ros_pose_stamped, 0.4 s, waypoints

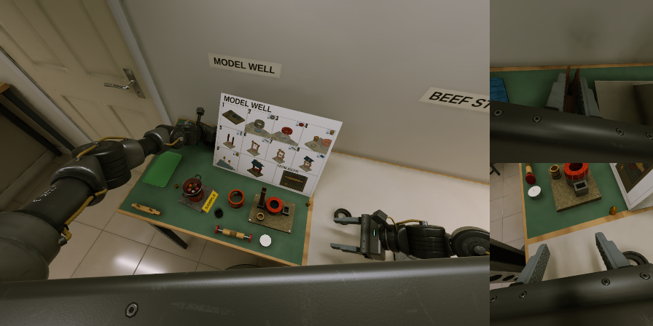R 269 -299 77, 30 69 -66, 92 -39 0, 72. L 765 92 38, 66 -47 -59, -58 -81 0, 19. Base. Camera 122 -5 708, 56 -3 -83, -5 -100 0
right_pose: {position: {x: 0.2686, y: -0.2987, z: 0.0770}, orientation: {x: -0.761, y: -0.502, z: -0.343, w: 0.225}}
right_gripper: {position: 0.0719}
left_pose: {position: {x: 0.7653, y: 0.0918, z: 0.0383}, orientation: {x: 0.849, y: -0.272, z: 0.431, w: 0.138}}
left_gripper: {position: 0.0186}
base: {forward: 0.0000, left: 0.0000, turn_left: 0.000}

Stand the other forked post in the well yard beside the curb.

right_pose: {position: {x: 0.2682, y: -0.2979, z: 0.0775}, orientation: {x: -0.761, y: -0.503, z: -0.343, w: 0.224}}
left_pose: {position: {x: 0.6792, y: 0.1653, z: 0.1049}, orientation: {x: 0.810, y: -0.370, z: 0.414, w: 0.190}}
left_gripper: {position: 0.0000}
base: {forward: 0.0001, left: 0.0000, turn_left: 0.000}
